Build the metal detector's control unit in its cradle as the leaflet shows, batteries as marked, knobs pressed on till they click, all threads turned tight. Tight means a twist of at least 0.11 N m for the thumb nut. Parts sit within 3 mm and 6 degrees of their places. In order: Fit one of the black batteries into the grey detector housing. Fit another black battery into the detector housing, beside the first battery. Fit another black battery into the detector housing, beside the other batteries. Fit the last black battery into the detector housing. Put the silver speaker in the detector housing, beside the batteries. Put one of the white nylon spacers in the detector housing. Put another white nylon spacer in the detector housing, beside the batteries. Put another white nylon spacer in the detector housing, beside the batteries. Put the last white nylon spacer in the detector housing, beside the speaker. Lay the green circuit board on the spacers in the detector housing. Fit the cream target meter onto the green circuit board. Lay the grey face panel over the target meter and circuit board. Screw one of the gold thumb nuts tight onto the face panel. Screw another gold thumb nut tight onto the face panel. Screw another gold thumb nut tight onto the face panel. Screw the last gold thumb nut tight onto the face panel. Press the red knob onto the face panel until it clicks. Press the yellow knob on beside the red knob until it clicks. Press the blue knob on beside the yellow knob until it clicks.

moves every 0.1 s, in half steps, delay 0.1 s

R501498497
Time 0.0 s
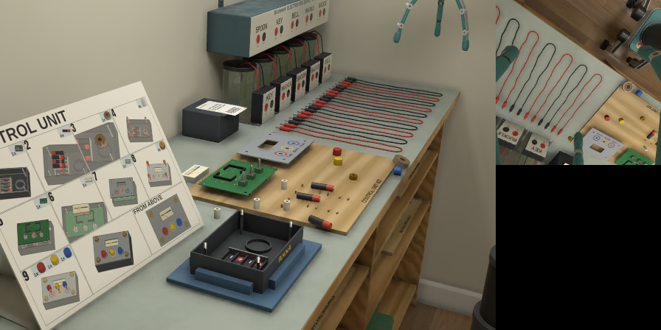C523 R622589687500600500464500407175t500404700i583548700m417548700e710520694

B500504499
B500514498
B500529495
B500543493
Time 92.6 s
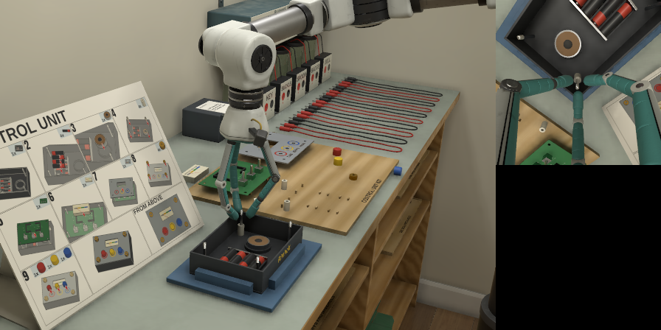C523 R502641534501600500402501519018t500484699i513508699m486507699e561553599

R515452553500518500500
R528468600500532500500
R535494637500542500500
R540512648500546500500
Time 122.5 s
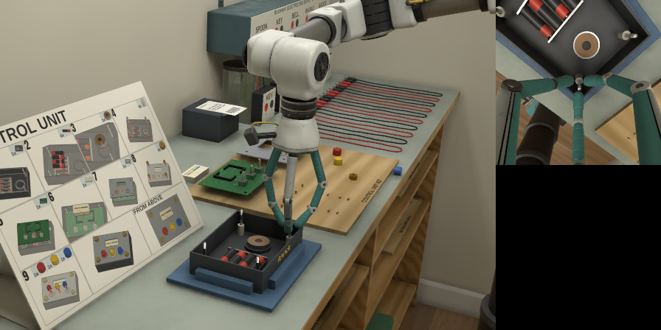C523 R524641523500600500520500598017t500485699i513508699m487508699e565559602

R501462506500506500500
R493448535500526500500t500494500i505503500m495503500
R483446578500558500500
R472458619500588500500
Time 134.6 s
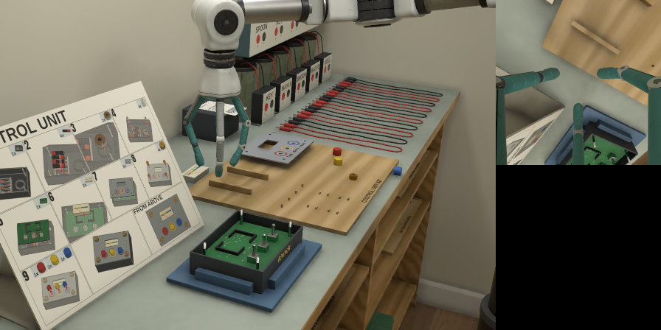C523 R489635575501600499591498459061t500463700i532519699m468518700e569555611

R452528645
R453530640
R463526614
R472520588
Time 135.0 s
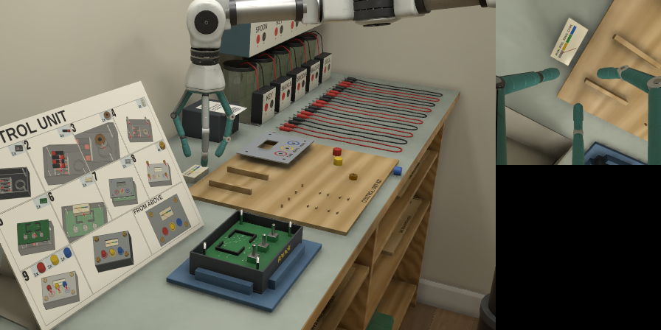C523 R481639598501600499591499459061t500463700i532519699m468518700e569555611

R485510550
hold
hold
R502498499
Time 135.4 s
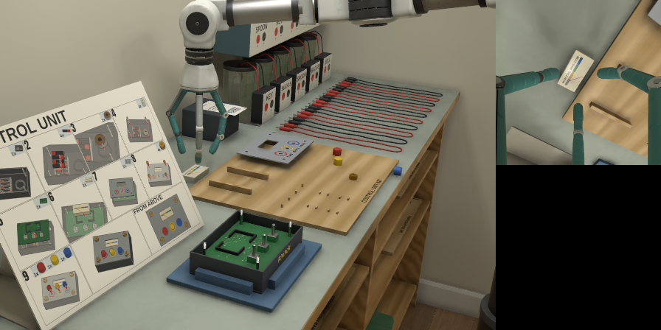C523 R478642607500600499591499459061t500463700i532519699m468518700e567555608

hold
hold
R503520496
R504542498
R501556497502502499500
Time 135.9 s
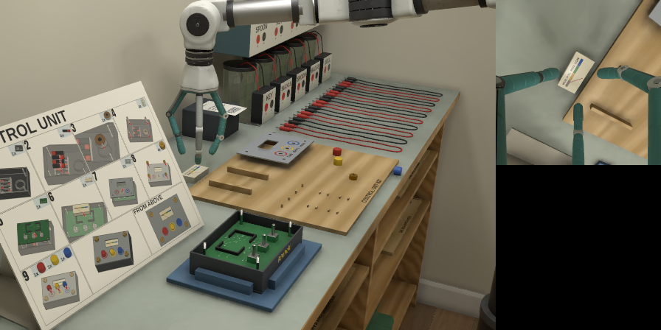C523 R478643608500600500591500459061t500463700i532519699m468518700e567555608

R499554498
R496540500
R494528501501500502500
R496514502
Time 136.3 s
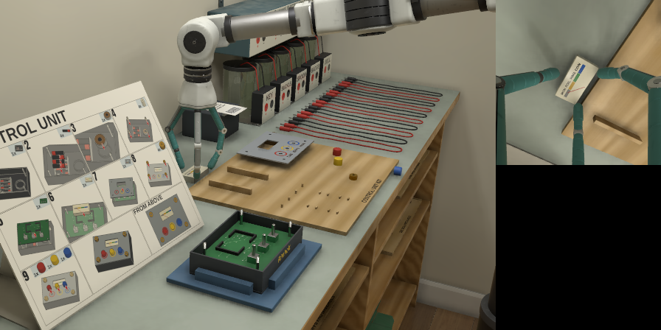C523 R477652608501600500591500458061t500463700i532519699m468518700e565558603

hold
hold
Rt500503500i498499500m503498500
Rt500505500i496497500m505497500
Rt500505500
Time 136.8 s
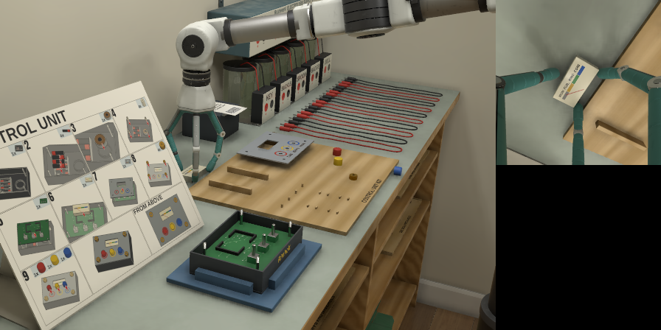C523 R477653609500600500591500458060t500464700i531518699m469518700e564559600

Rt500505500i496497500m505497500
Rt500505500i496498500m505497500
Rt500501500i496498500m501500500
Ri496497500
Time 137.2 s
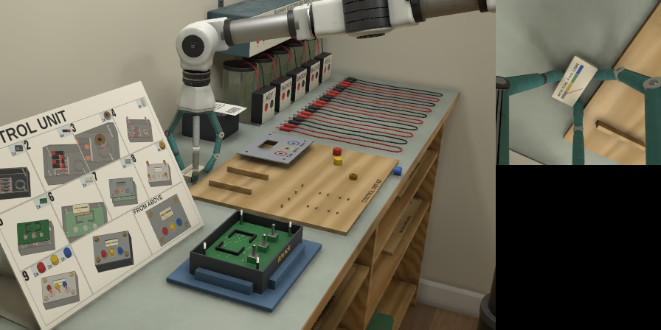C523 R477653609500600500591500458048t500469700i527516699m474515700e564559600

Rt500500499i496497500
Ri496497500
Rt500502499i499498499m502498499
Rt500508499i494495498m509494498
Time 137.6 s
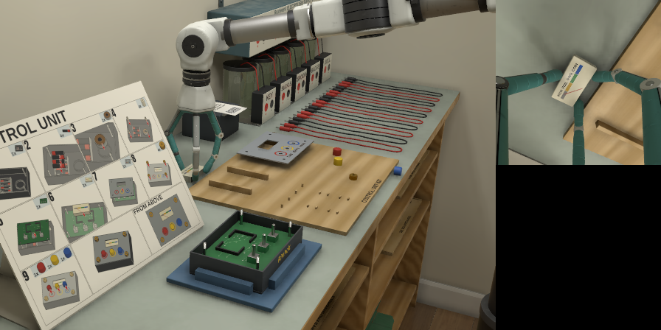C523 R477653609500600500591500458047t500468699i523514700m474516700e564559600

Rt500514498i488492496m515491496
Rt500516496i484489495m516490495
Rt500516496i488489496m510490496
Rt500517496i492488497m506488497
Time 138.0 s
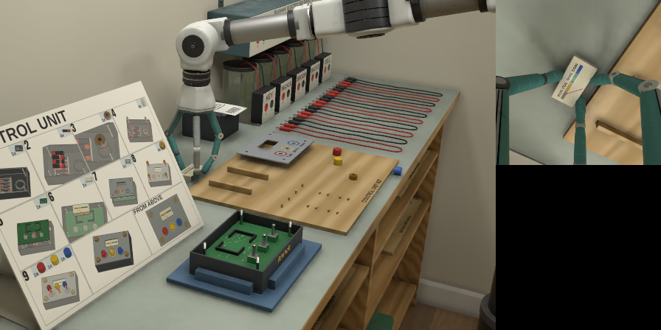C523 R477653609500600500591500458035t500470699i516514698m484514698e564559600

Rt500516496i494486497m504488498
Ri495486497m503487498
hold
Ri496485497
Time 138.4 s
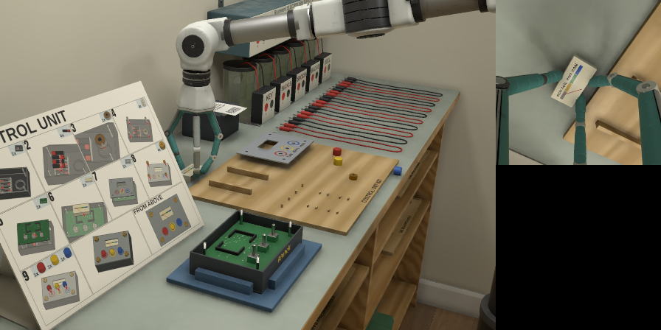C523 R477653609500600500591500458034t500469699i515513698m484513698e564559600

hold
Ri497485497m502488498
R505496497
Ri489491496m510491496
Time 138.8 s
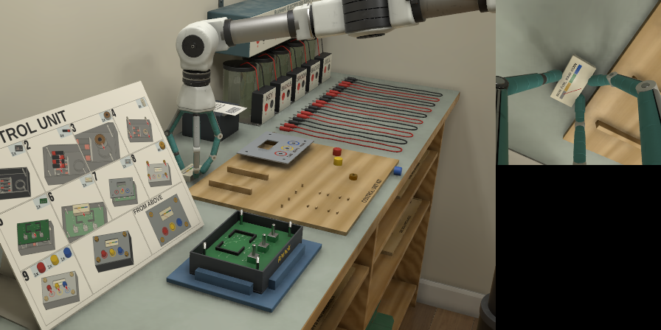C523 R477653608500600500591500458034t500468699i515512698m484512698e564559600

hold
R505496497
hold
Ri494489497m507490497
